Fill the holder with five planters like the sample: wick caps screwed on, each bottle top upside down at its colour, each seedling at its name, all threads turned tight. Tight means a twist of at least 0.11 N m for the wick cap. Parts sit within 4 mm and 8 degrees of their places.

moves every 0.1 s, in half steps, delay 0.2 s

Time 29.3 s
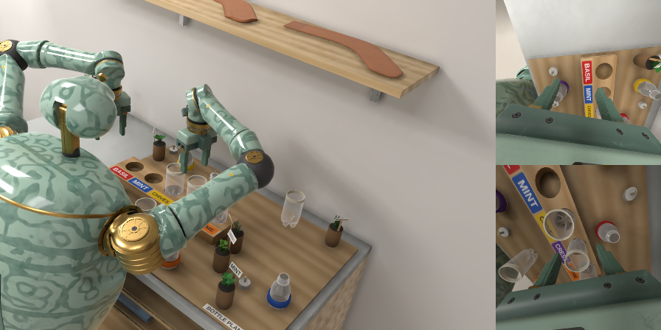C531 R490693553500600500572500569066e525648494 L423686570500600501585499552067e351637586

R618488450 L570516388499558499500
R620488450 L570516388499560499500
R620490450 L572516389499558499500
R616488451 L571516392499556499500
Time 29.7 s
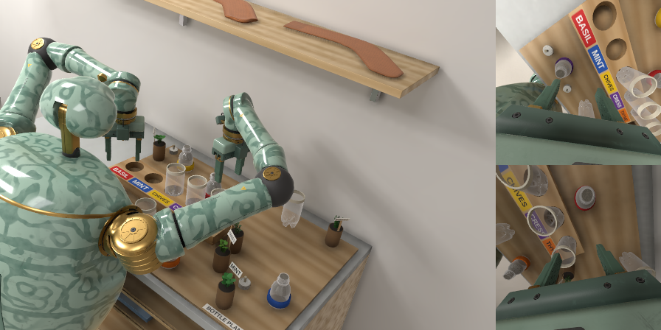C531 R515690543499600499572501569066e535647477 L438690547500600501599499512067e374632585

R612488453 L567516396499556499500
R606490455 L561516402499552499500
R582492464 L548512425499538499500
R555494476 L533506450499526499500
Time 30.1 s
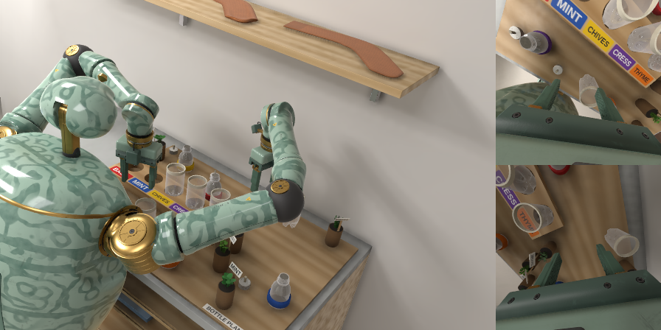C531 R540688533499600499572501569066e539646463 L453693525501600501596500471067e400631577

R526494490 L515502475499514499500
R507498496
hold
L500500500
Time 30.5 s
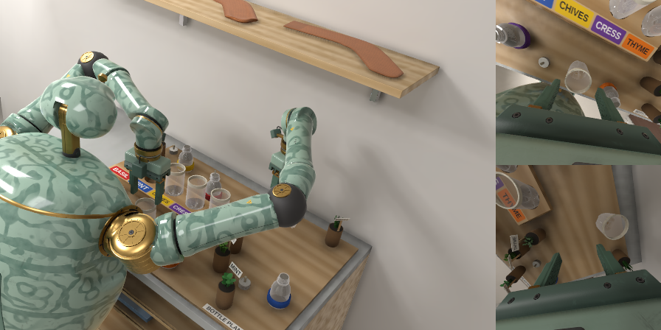C531 R551687529500600499572501569066e539646459 L459695516501600500590500455067e412631570

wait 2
R497498500
hold
R497498500
hold
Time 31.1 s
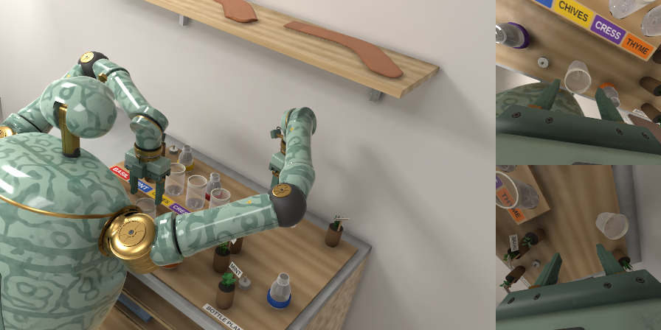C531 R551687529500600499572501569066e539646459 L459695516501600500590499456067e412631570

hold
hold
L499522501
L497548503
L499556501
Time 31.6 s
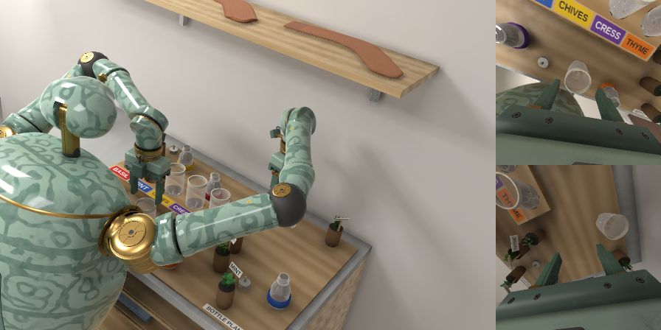C531 R550687529500600499572501569066e539646459 L459695516501600500590499456067e412631570

L499548499
L497528497
L497510500
hold
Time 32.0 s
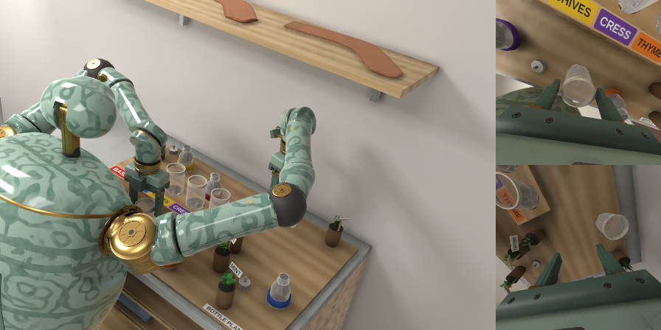C531 R550687529500600499572501569066e539646459 L459706516501600500590499456067e415637572

L500498500500500500497
L500498497500500500496
L499498499500500500497
hold
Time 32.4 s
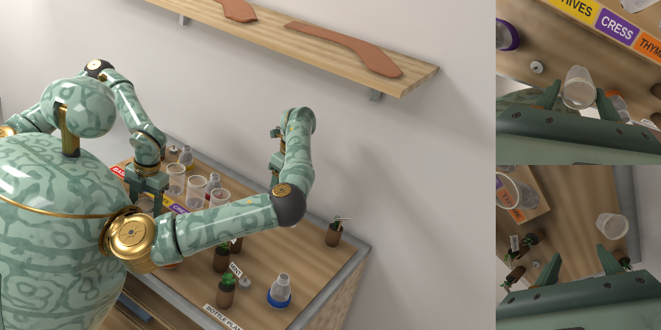C531 R550687529500600499572501569066e539646459 L459706516501600500590499456063e415637572

L499500499500500500497
hold
L500500500500500500497
hold
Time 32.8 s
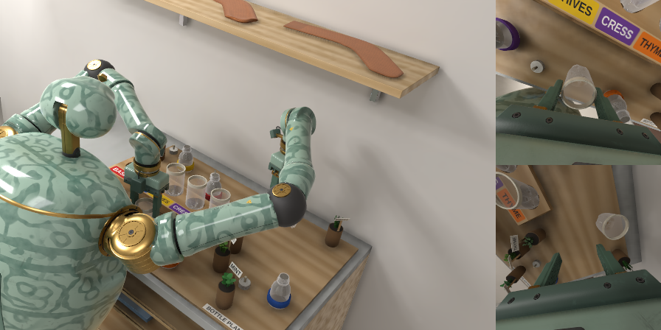C531 R550687529500600499572501569066e539646459 L459707516501600500590499456058e415637572

L500498500500500500497
L499498499
hold
hold
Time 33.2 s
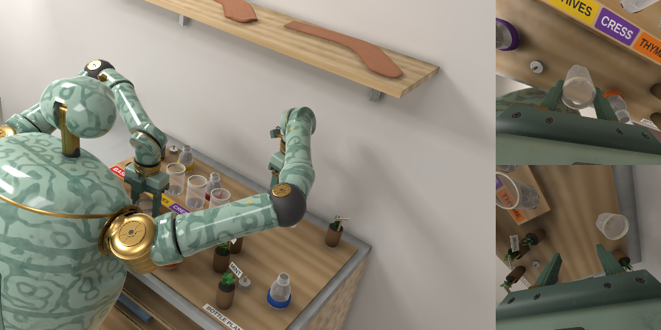C531 R550687529500600499572501569066e539646459 L459706516501600500590499456054e415637572

L499500499500500500497
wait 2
L499476501
L497454511
L486446546
L475452584
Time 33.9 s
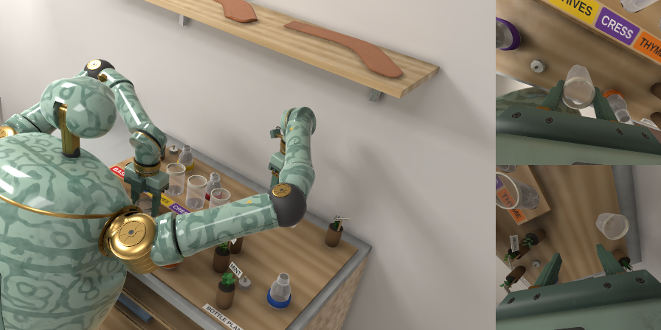C531 R550687529500600499572501569066e539646459 L459705516501600500590499455052e415636572

L467466614
L463480625
L462488629
L462488629
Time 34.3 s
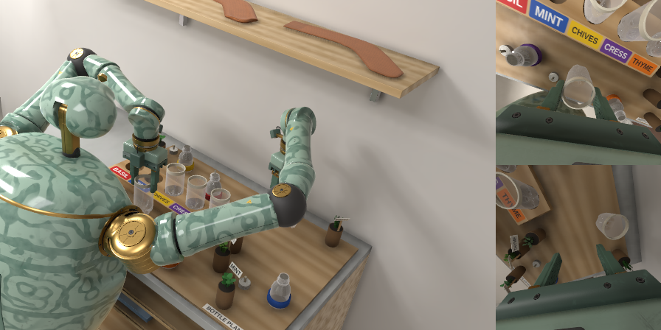C531 R550687529500600499572501569066e539646459 L454695536501600500590499456052e394633582

L462488629503500500500
L462488629e418500511
L462488626
L465488618
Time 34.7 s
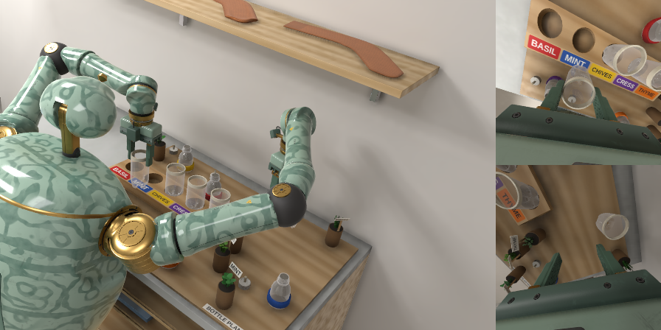C531 R550687529500600499572501569066e539646459 L446693559501600499590499456052e379635586

L473492594
L479496566
L489498535
hold
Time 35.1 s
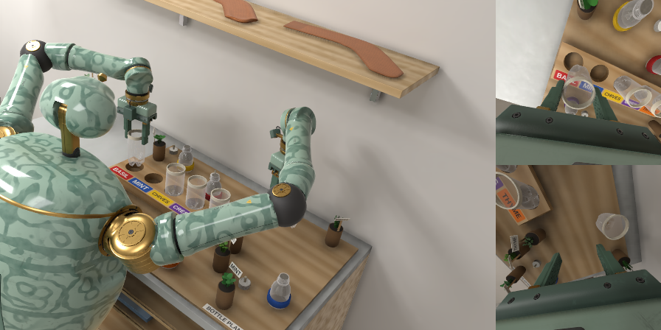C531 R550687529500600499572501569066e539646459 L439691585501600500590499455052e366636588

hold
hold
hold
L500516497
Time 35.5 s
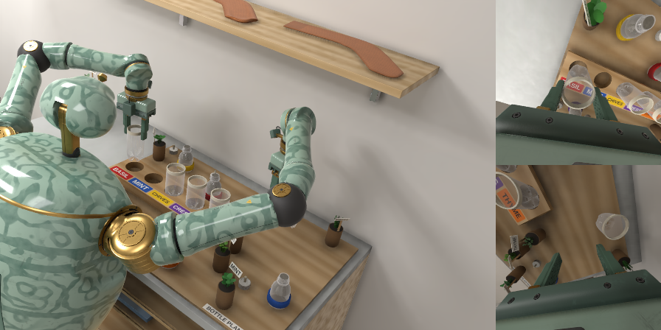C531 R550687529500600499572501569066e539646459 L438690588500600500590500456052e365636588

L500536494
L499552496
L499554499
L499546499
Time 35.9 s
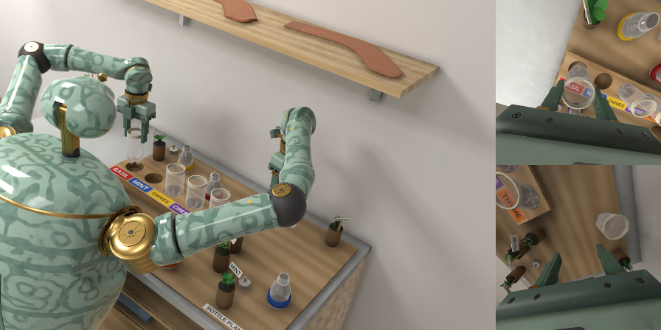C531 R550687529500600499572501569066e539646459 L438694587500600500590500456052e366638589

L499532499
L499514499
hold
hold
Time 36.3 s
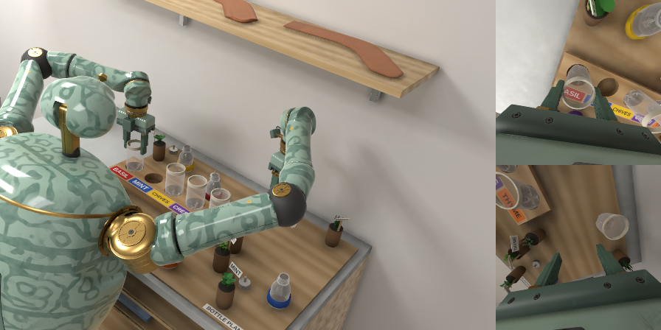C531 R550687529500600499572501569066e539646459 L438704587500600500590500456052e366643591

L499500499500500500514
hold
hold
hold
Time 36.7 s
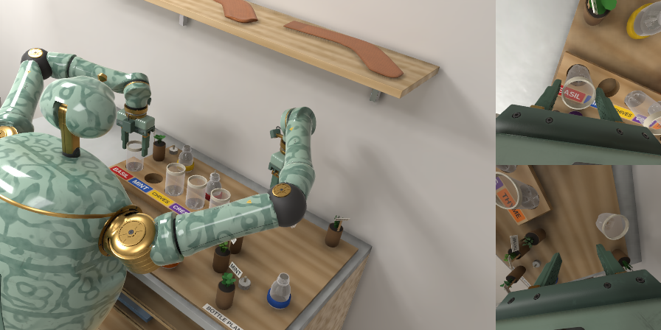C531 R550687529500600499572501569066e539646459 L438705587500600500590500456066e366643591

R505502509 L500488500
R519510526 L500470500
R537520548 L497446506
R553528571 L491422517501500501497
